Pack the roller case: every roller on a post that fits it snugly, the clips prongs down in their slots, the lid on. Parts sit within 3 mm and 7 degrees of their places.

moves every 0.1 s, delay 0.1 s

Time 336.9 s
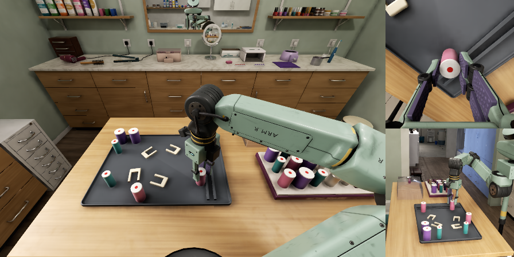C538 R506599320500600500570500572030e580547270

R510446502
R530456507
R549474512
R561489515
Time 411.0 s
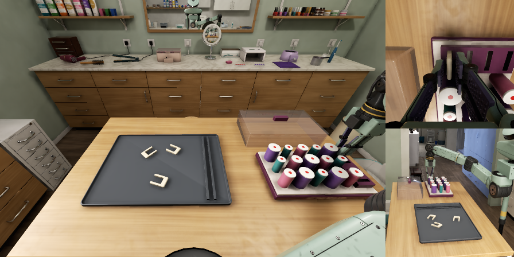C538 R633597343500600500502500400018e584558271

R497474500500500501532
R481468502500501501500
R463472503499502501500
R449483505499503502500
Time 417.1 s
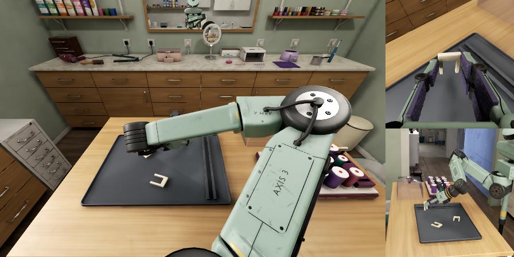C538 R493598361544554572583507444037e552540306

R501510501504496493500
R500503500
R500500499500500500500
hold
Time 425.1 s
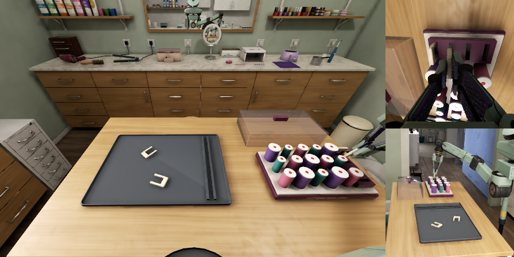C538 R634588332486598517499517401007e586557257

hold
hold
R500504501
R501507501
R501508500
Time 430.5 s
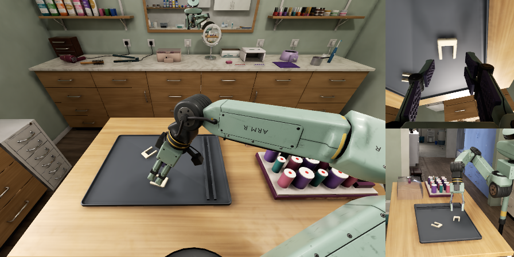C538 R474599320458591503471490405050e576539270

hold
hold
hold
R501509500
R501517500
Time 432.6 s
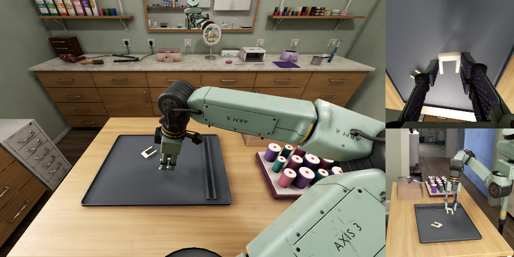C538 R480598331484598515506516402037e572542284

R509500519516478474500e482507531
R508499518516479473500e480498525
R508499518515480472500e479485516
R509499519515481471500e479486515
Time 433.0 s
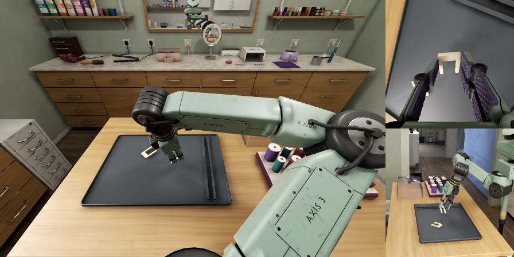C538 R483598338509594534541528413037e564545297

R510499520516482470500e480490516
R511499522516484471500e480488512
R514499528516485469500e480494514
R515501532516488470500e481494513
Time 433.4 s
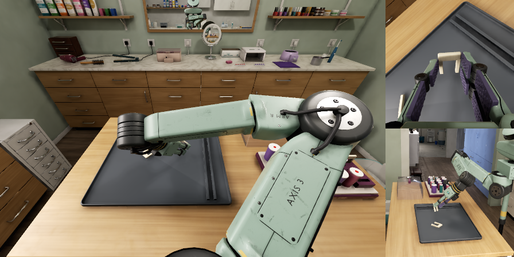C538 R488597348534570562576518437037e556539303

R513510530513492477500
R510516522509495486500
R505512512504497493500
hold
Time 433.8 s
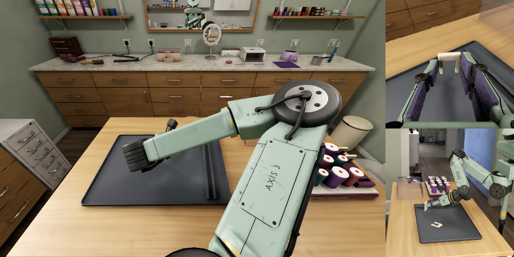C538 R494600360545544578586501449037e549537308

R500501500
hold
hold
hold
R500503500
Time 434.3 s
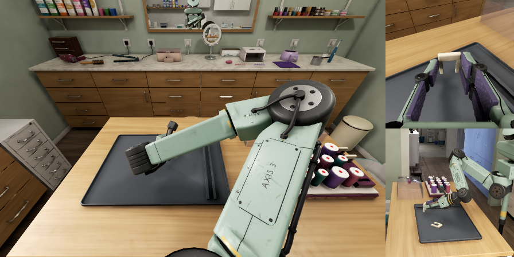C538 R494601361545543578587500450037e548538308

R501507500
R501509500
R500508500500500500515
hold
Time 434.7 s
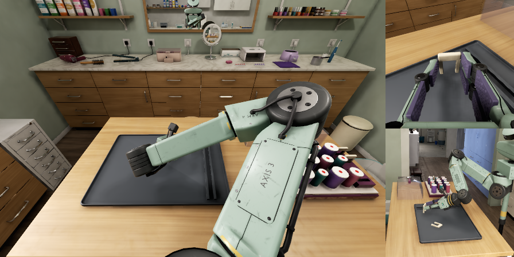C538 R494604361545542578587500450037e548539309

hold
R500500500
hold
hold
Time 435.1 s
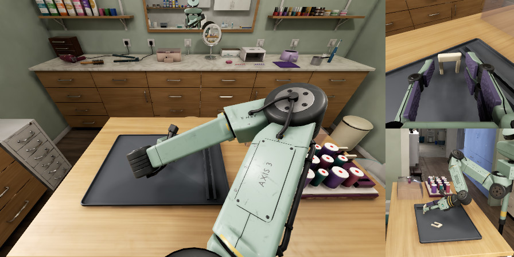C538 R494605361545542578587500450052e548540310

hold
hold
hold
R499487500e503497496
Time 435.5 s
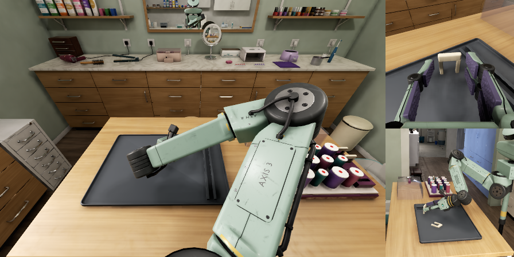C538 R494605361545543578587500450052e548540310

R500475500500502501500e507497493
R502476499496511509500
R502484500491521517472
R501490501489526521500
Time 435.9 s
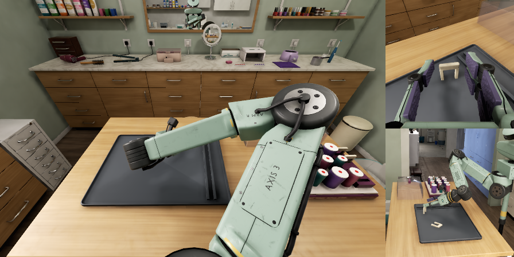C538 R494597361548547575583503445052e550540308

R501494501490527522500
R502496502492528523500e499502502
R502497502493528523500e501499499
R501498502494527523500e504504499
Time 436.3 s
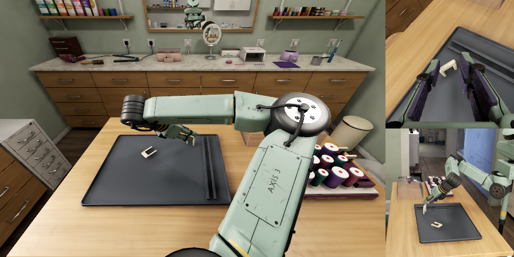C538 R495594361552573545552515416028e550544310

R501500503494527523500e506500495
R502499504494527523500
R502498503495527523500
R502498504494527524500e514506491
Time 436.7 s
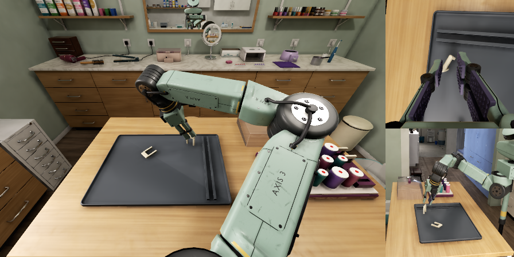C538 R495593363536591519508517402024e553545309

R502498506494526524500e514501488
R502497507495522520500e513504490
R502499506496517515500e512511494
R502500504498509509500
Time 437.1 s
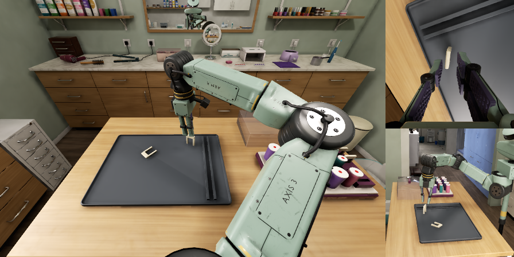C538 R496592365508600502467504406024e558548305

hold
hold
R499500500
hold
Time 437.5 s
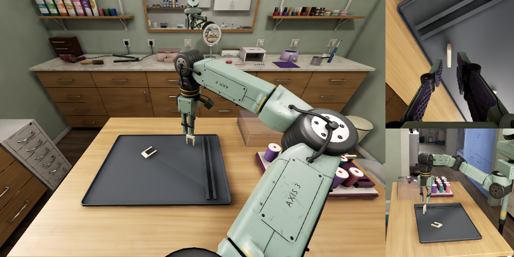C538 R496592366500600500459500409024e560550305

hold
R501510500
R501519501
R500522501
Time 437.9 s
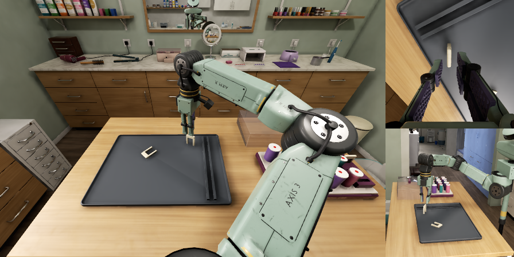C538 R496594366500600500460500409024e561551305

R500518500
R500512500
R500506500500500500476
R500504500
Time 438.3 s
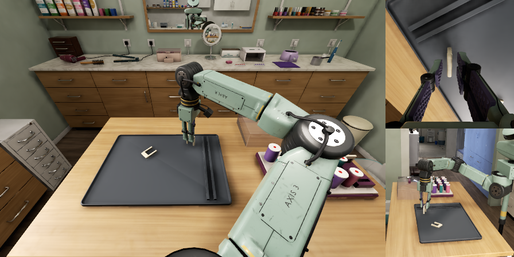C538 R497602366500600500459500409024e562554305

hold
hold
hold
hold
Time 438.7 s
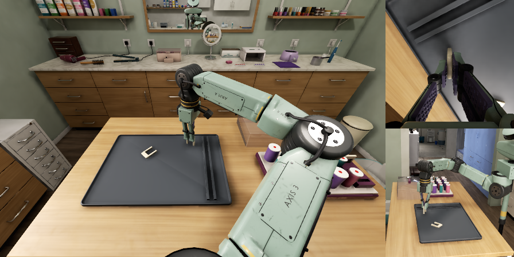C538 R497603366500600500459500409008e562555305

R500487500
R503472499
R514459495501500500500
R529455491501499500500
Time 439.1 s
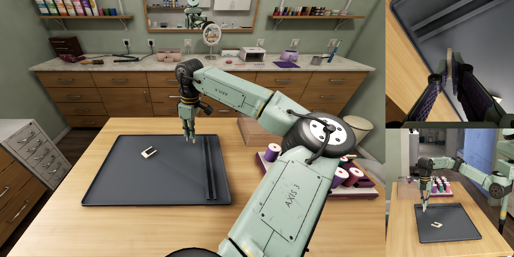C538 R497597366500600500460500409007e561552304

R545463486501497501500e521492471
R555476483501497501500e527499463
R560488481501496501500e527493454
R561494480501495500500
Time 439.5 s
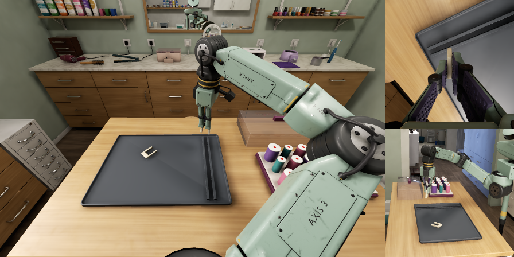C538 R511583362499600502462502407007e569548292

R561496480502495500500
R562498481503494501500
R561498482503493501500e517505455
R561498481503493501500e513502455
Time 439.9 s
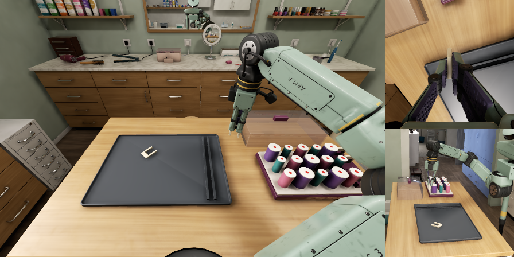C538 R540579352497600506470505405007e580549272

R561497480504493501500
R561498481504492501500e508506463
R562498481503492502500e504501466
R562498481503492502500e503503473
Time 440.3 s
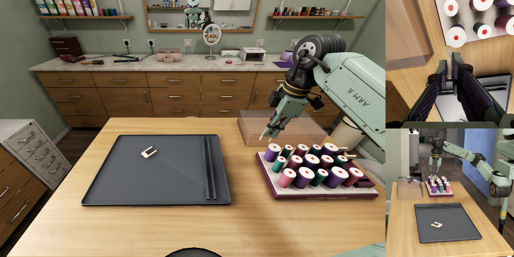C538 R567579344494599511481510402007e585551254

R560498481503493501500e502504479
R562498481503494501500e499496482
R561497481503494501500
R560497481502495500500
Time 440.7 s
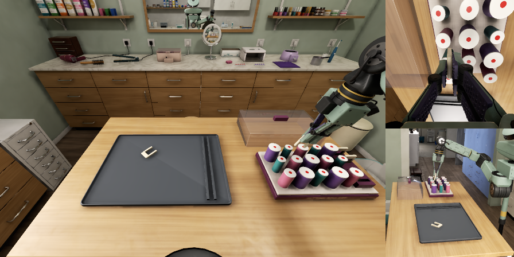C538 R594577336489598514491513401007e586551244

R561499481501496500500
R560500481501497500500
R557509483501498500500
R550520485501498500500
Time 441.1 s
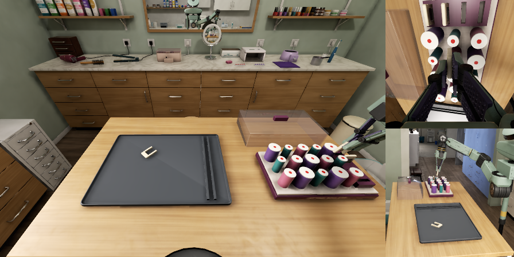C538 R620576327486598516497516401007e586552246

R530528492
R511529498
R501519501
hold
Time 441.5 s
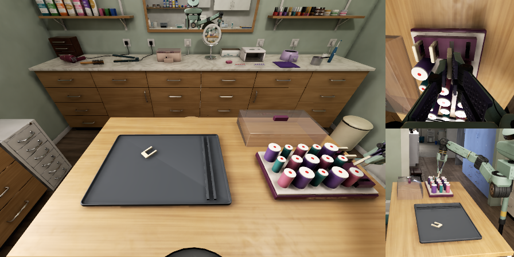C538 R634587323485597517499517401007e587557248

hold
hold
R500504500
R501507500
R501508500
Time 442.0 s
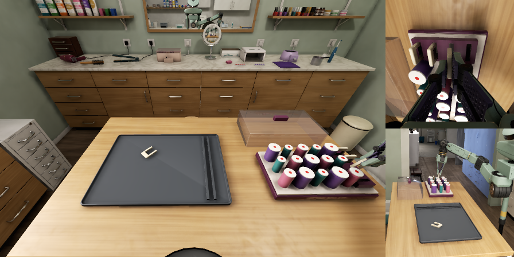C538 R634589323486597517499517401007e588558247

R501507500
R501505499
R502503499
R502501499499500500500
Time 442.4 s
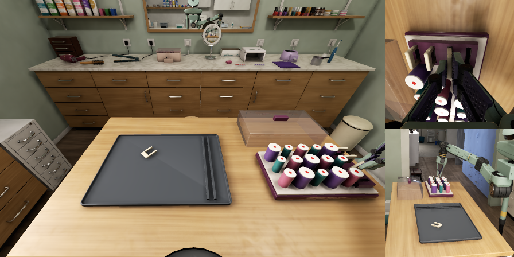C538 R635592323486597517499517401007e588560247

R501501500497500498500
R499502502494500495500
R498503504491501493500
R497505505490500491500
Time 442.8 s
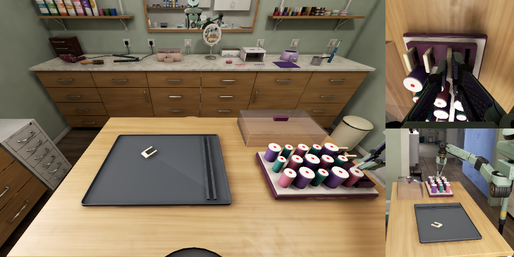C538 R635592323489599513500513401007e588559248

R496507505490498491500
R498508503
R499508501
R500506500500500500500
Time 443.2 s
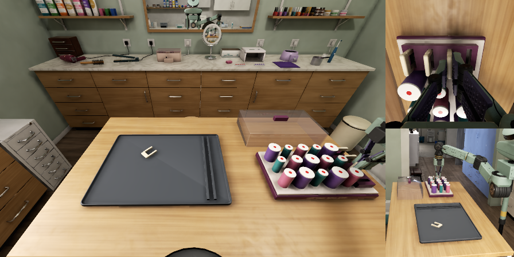C538 R633595325499600500502500400007e587556251

hold
hold
R500500500500500500511
hold
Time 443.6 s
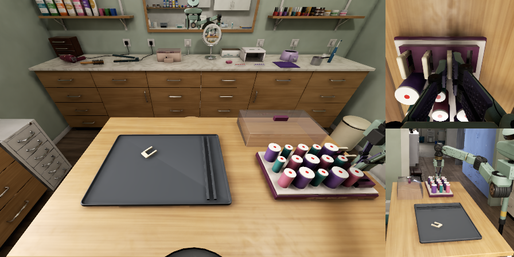C538 R633596325499600500502500400007e587557251

hold
hold
hold
hold
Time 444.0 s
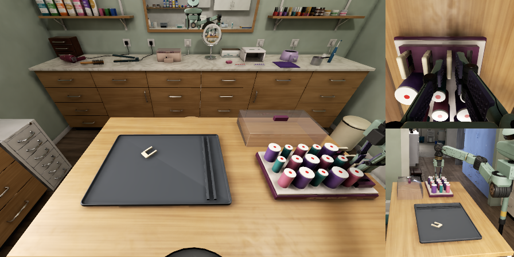C538 R633596325499600500502500400018e587557251

R500493500
R500484500
R500475500
R500470500
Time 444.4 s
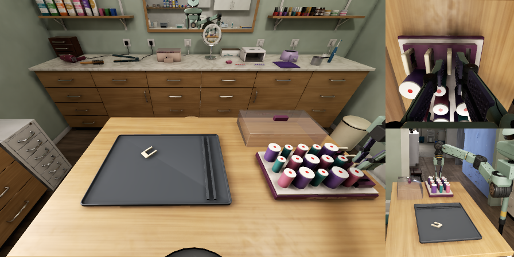C538 R633592325499600500502500400018e587555251

R500472501
R500480500
R500490500
hold
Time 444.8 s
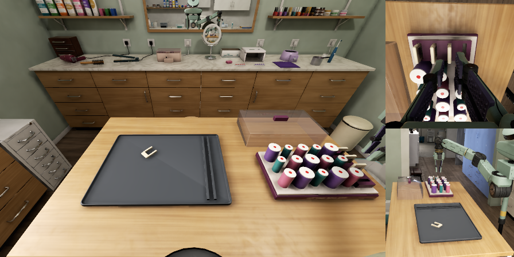C538 R633582325499600500502500400018e585550255

hold
R500500500
B500495500
B500487501
B501477501
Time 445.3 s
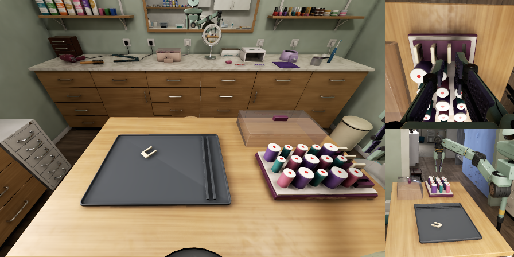C538 R633581325500600500502500400018e584549255

B502470501
B502466501
B502465502
B502466502
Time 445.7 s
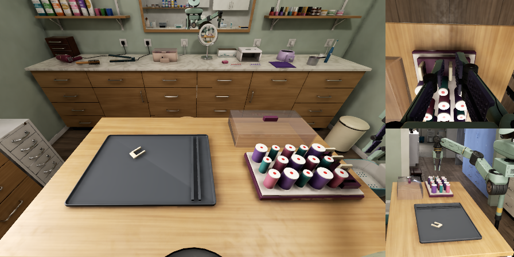C538 R633581325499600500502500400018e582549255

B502469502
B501477501
B501485501
hold
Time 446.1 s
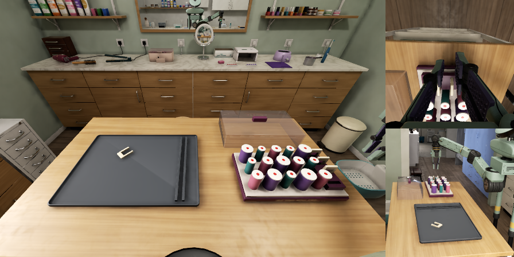C538 R633581325499600500502500400018e584549255

hold
hold
hold
hold
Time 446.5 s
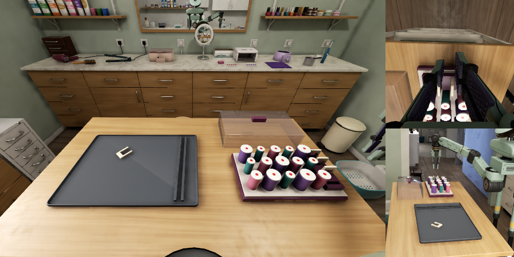C538 R633581325499600500502500400018e584549255

hold
R498500500
R486501502
R472501503500499500532
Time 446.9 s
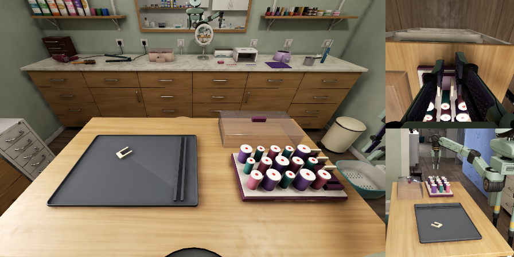C538 R632581325499600500502500400018e584549255

R455502505500494501500
R442502507500489502500
R435503508499485502500
R434503507499482502500
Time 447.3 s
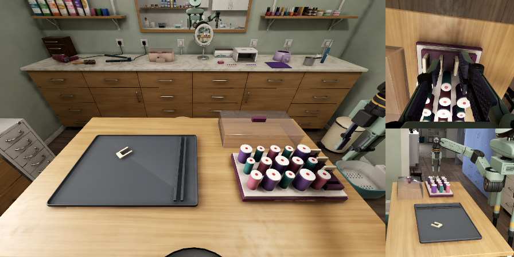C538 R612582328499600500513500401035e585549247

R435503507498478503500e497492497
R435503507498475504500e496489503
R436503507497471504500
R437503507497467504500
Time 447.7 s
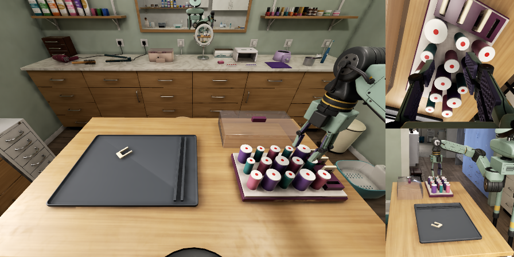C538 R584584330497600496545498411050e584547245

R441503507497465504500
R445502507496464503500
R449502506496464503500
R451502506496463502500e492491527
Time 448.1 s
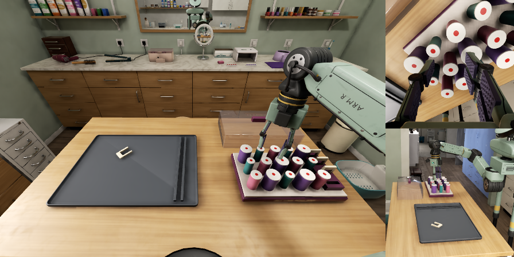C538 R559585333497599489584497446050e584547254

R456502505496464501500e490488526
R458502504495464501500e491495531
R459502505495464500500
R460502505496464499500
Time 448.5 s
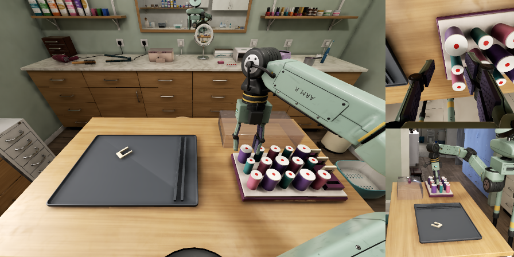C538 R540586335504598482600496496050e580544266

R460502505497464499500
R460502505497464499500e483493531
R462502505497465498500e479485527
R461502505497464497500e478489529
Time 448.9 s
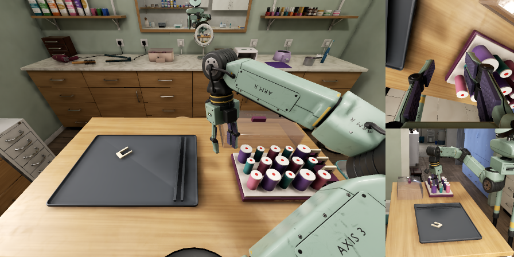C538 R523586337516597483587494549050e574544280

R460502505498464497500
R460502506498465497500
R459501506499465497500
R457502506499465497500
